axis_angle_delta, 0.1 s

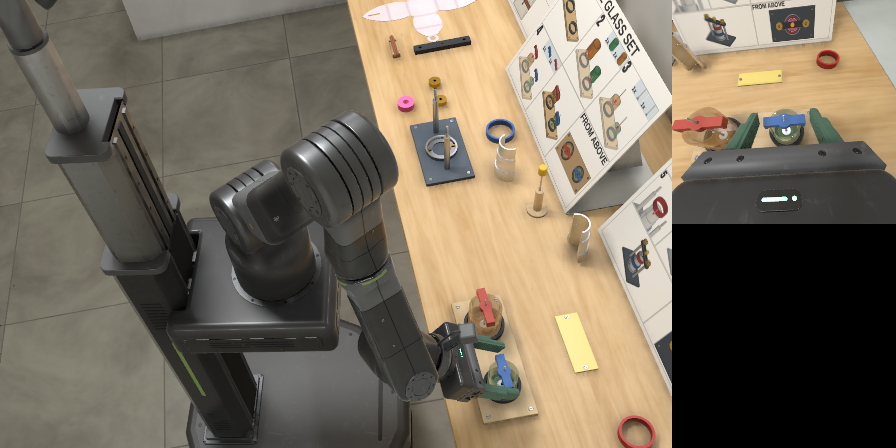R 445 -208 70, 78 15 -61, 18 -98 0, 73. Camera 332 -775 1226, -11 60 -79, 99 4 -11

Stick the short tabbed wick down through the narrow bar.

position: 0.0 0.0 0.6; rotation: -0.91 -0.42 0.00 0.9
